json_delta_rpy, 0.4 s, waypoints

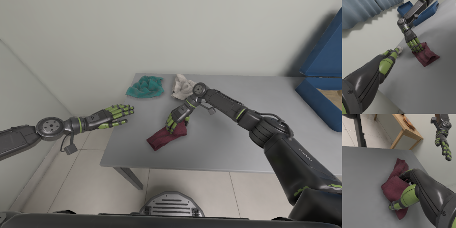R 469 -30 781, -4 7 -100, -52 85 8, 84, tips 15 0 126, 21 98 126, 4 99 125, -12 96 122, -28 97 106. L 410 247 859, 26 -32 -91, -58 70 -42, 29, tips 55 -104 74, 27 -143 97, 4 -153 102, -18 -145 97, -40 -123 85. Base. Head 1 50. Camera 99 4 1332, 64 2 -77, 3 -100 0

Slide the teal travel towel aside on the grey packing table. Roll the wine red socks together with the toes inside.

{"right": {"position": {"x": -1.5, "y": 3.2, "z": 0.0}, "grip": 0.71, "thumb": {"thumb_x": 0.1, "thumb_y": 9.9, "thumb_z": 0.3}, "index": {"index_x": 0.0, "index_y": -6.1, "index_z": 0.7}, "middle": {"middle_x": 0.0, "middle_y": -4.3, "middle_z": 0.0}, "ring": {"ring_x": 0.0, "ring_y": -2.9, "ring_z": 0.0}, "little": {"little_x": 0.1, "little_y": -2.7, "little_z": 1.2}}, "left": {"position": {"x": 0.0, "y": 0.2, "z": -0.1}, "grip": 0.30, "thumb": {"thumb_x": 0.5, "thumb_y": -0.3, "thumb_z": -0.4}, "index": {"index_x": -0.1, "index_y": 0.4, "index_z": 0.2}, "middle": {"middle_x": 0.1, "middle_y": 0.6, "middle_z": 0.5}, "ring": {"ring_x": -0.1, "ring_y": 0.0, "ring_z": 0.0}}, "base": {"forward": -0.1, "left": 0.0, "turn_left": 0.0}}
